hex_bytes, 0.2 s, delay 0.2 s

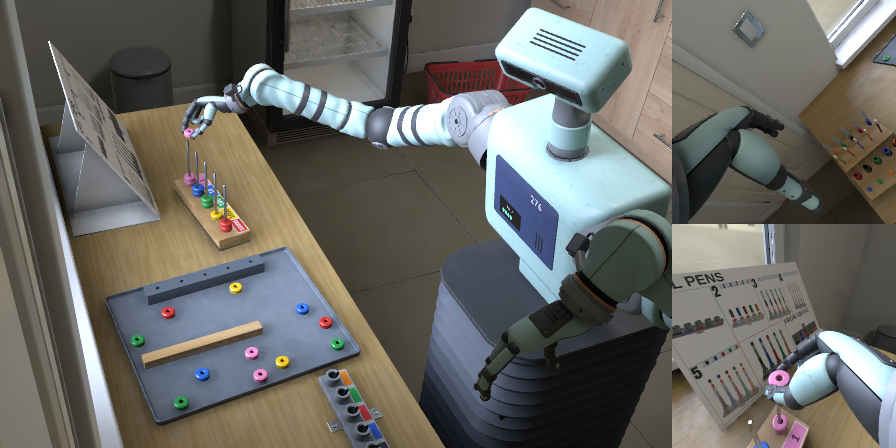R -270 964 1536, -51 70 -50, -69 0 72, 9, tips 13 24 104, 13 55 105, 5 38 53. L 258 711 633, 0 100 0, 92 0 39, 81, tips 13 10 103, 18 -89 104, 3 -90 105. Base. Camera 1137, 4 62 79, 100 -6 0

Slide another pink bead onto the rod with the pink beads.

800800800800800800FFF8017B78257F68488248008008007FE8047FF800800800000800800800800800800800800800800800800
